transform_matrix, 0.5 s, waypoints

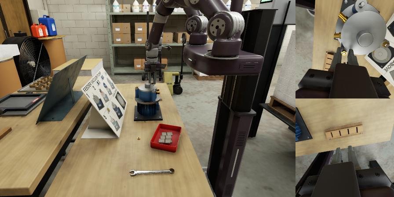R 272 -405 230, 1 0 -100, 1 -100 0, 20. L 319 -153 190, -1 1 -100, 99 13 0, 20. Base. Camera 373 894 534, -2 -92 -40, -100 3 -1
right matrix: 1.000 0.005 0.005 0.272 0.005 -1.000 0.001 -0.405 0.005 -0.001 -1.000 0.230; gripper: 0.020
left matrix: -0.135 0.991 -0.006 0.319 0.991 0.135 0.009 -0.153 0.010 -0.005 -1.000 0.190; gripper: 0.020
base: 0.000 0.000 0.000

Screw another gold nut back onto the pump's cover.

right matrix: 1.000 0.005 0.004 0.271 0.005 -1.000 -0.001 -0.405 0.004 0.001 -1.000 0.230
left matrix: -0.134 0.991 -0.003 0.319 0.991 0.134 0.004 -0.153 0.005 -0.003 -1.000 0.190; gripper: 0.000
